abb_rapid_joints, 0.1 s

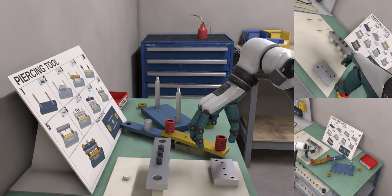R joints 44 5 96 -3 -100 11, 598 -285 942, 0 0 -100, 97 -25 0, 65, tips 15 7 124, 24 87 126, 6 87 125, -10 40 66, -21 39 59. Torso joints 284. Base. Camera 1011 234 1263, -39 -87 -31, -91 42 -2
MoveAbsJ [44.3,5.2,96.3,-3.4,-99.7,10.8], vmax, fine, tool0;
g_MoveTo 65.1;
Set_thumb [15.2,6.5,124.0];
Set_index [23.7,86.6,125.5];
Set_middle [5.8,86.8,124.8];
Set_ring [-9.6,40.0,65.9];
Set_little [-20.9,39.5,59.4];
Set_torso [284.0];
Set_base [0.0,0.0,0.0];

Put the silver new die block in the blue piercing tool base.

MoveAbsJ [43.2,-2.1,93.4,-16.2,-96.6,17.1], vmax, fine, tool0;
g_MoveTo 64.6;
Set_thumb [15.3,6.7,124.1];
Set_index [23.7,86.7,125.5];
Set_middle [5.8,86.6,124.8];
Set_little [-20.6,39.4,59.5];
